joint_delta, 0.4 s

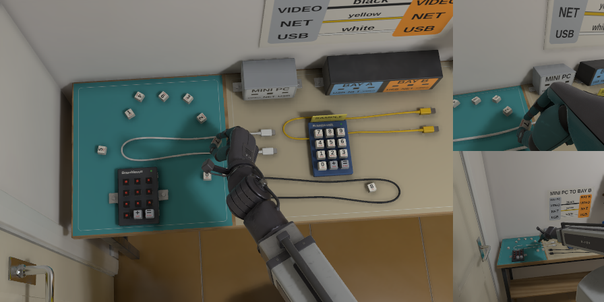R joints -11 73 24 -34 -30 96, 696 100 58, 45 40 -80, 66 -75 0, 0, tips 16 34 122, 16 62 122, 7 33 73, -8 29 66, -17 31 58. Torso joints 653. Base. Camera 322 224 1340, 26 -10 -96, -34 -94 1

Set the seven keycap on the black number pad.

R530511506841553065500t501511496i501489497m500500498r500500497l501500499
